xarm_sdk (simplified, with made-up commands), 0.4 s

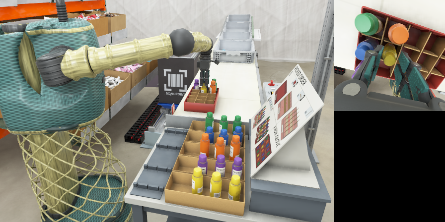R 750 291 120, 0 0 -100, -27 -96 0, 36. Base. Camera 522 -1269 631, -1 91 -41, 100 0 -2
arm.set_servo_cartesian([750.5, 290.9, 120.4, -179.9, 0.1, -15.6])
arm.set_gripper_position(270)
base.move(0.0, 0.0, 0.0)

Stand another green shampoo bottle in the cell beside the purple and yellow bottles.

arm.set_servo_cartesian([746.2, 256.9, 172.5, -179.8, 0.1, -15.6])
arm.set_gripper_position(315)
